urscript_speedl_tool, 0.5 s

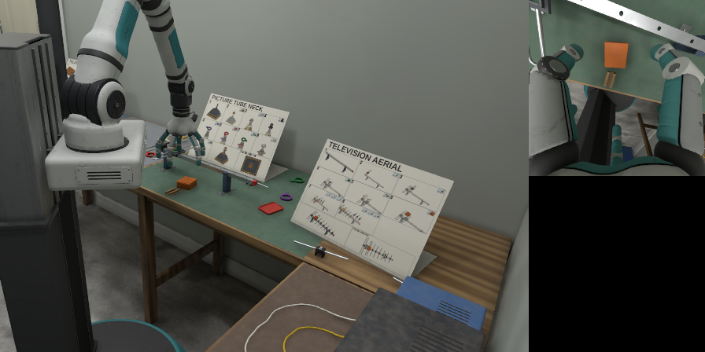R -257 537 1359, 0 100 -1, 31 -1 -95, 147, tips 0 -82 147, 78 -25 147, 48 66 147, -47 66 147, -77 -25 147. Base. Camera 676, 3 40 92, 100 -7 0

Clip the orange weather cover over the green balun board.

speedl(in_tool([0.017, 0.085, 0.110, 0.05, 0.00, 0.34]), a=5)
rq_move(13)
set_thumb([0.000, 0.000, 0.000])
set_index([0.000, 0.000, 0.000])
set_middle([0.000, 0.000, 0.000])
set_ring([0.000, 0.000, 0.000])
set_little([0.000, 0.000, 0.000])
set_base([0.000, 0.000, 0.000])
